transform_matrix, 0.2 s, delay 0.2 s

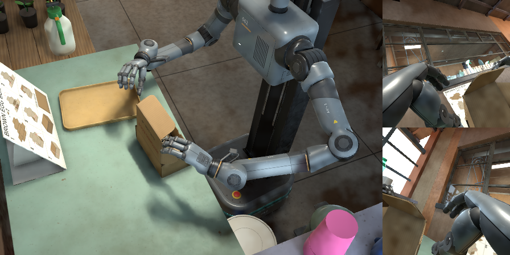R 564 -119 997, 49 71 -50, 54 20 82, 64, tips 17 6 123, 27 87 125, 6 87 125, -16 87 121. L 567 202 999, 45 -76 -47, -45 26 -85, 64, tips 17 -7 123, 27 -87 125, 6 -87 125, -16 -87 121. Base. Camera 962 914 2080, -35 -54 -76, -87 49 4
right matrix: -0.678 0.543 0.495 0.564 0.677 0.200 0.708 -0.119 0.286 0.815 -0.504 0.997; gripper: 0.064; thumb: 0.017 0.006 0.123; index: 0.027 0.087 0.125; middle: 0.006 0.087 0.125; ring: -0.016 0.087 0.121
left matrix: -0.773 -0.448 0.449 0.567 -0.595 0.265 -0.759 0.202 0.222 -0.854 -0.471 0.999; gripper: 0.064; thumb: 0.017 -0.007 0.123; index: 0.027 -0.087 0.125; middle: 0.006 -0.087 0.125; ring: -0.016 -0.087 0.121
base: 0.000 0.000 0.000

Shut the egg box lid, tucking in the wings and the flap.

right matrix: -0.831 0.310 0.462 0.574 0.552 0.355 0.755 -0.107 0.070 0.882 -0.466 0.989; gripper: 0.065; index: 0.027 0.086 0.125
left matrix: -0.867 -0.259 0.425 0.575 -0.495 0.355 -0.793 0.191 0.055 -0.898 -0.436 0.991; thumb: 0.017 -0.006 0.123; index: 0.027 -0.086 0.125
